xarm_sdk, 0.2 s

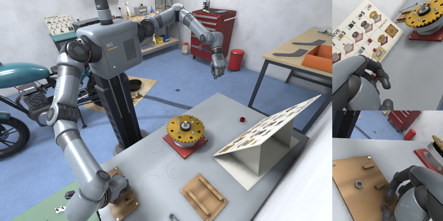R 512 -436 11, 0 0 -100, -25 97 0, 8, tips 17 29 107, 25 63 109, 6 43 75, -13 40 67. L 518 347 181, -1 -1 -100, -76 65 0, 8, tips 17 -29 108, 25 -63 109, 6 -44 75, -13 -40 67. Base. Camera 851 -485 668, -51 56 -66, 77 63 -6
right.set_servo_cartesian([511.6, -435.7, 11.2, -179.9, -0.1, -165.2])
right.set_gripper_position(69)
right.move_thumb(17.0, 29.1, 107.3)
right.move_index(25.5, 63.5, 109.0)
right.move_middle(5.6, 43.3, 74.6)
right.move_ring(-13.1, 40.2, 66.6)
left.set_servo_cartesian([518.1, 347.2, 181.1, 179.9, -0.6, -130.5])
left.set_gripper_position(67)
left.move_thumb(17.0, -29.4, 107.6)
left.move_index(25.4, -63.4, 109.3)
left.move_middle(5.6, -43.6, 74.6)
left.move_ring(-13.1, -40.2, 66.6)
base.move(0.0, 0.0, 0.0)

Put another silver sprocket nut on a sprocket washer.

right.set_servo_cartesian([512.5, -435.6, 8.4, -179.9, 0.0, -165.2])
right.move_thumb(17.0, 29.2, 107.3)
right.move_index(25.5, 63.4, 109.0)
right.move_middle(5.6, 43.3, 74.0)
right.move_ring(-13.1, 40.2, 66.7)
left.set_servo_cartesian([518.1, 347.4, 181.0, 179.9, -0.6, -130.5])
left.set_gripper_position(68)
left.move_thumb(17.0, -29.4, 107.7)
left.move_index(24.9, -63.5, 109.3)
left.move_middle(5.6, -43.7, 74.4)
left.move_ring(-13.1, -40.0, 66.3)
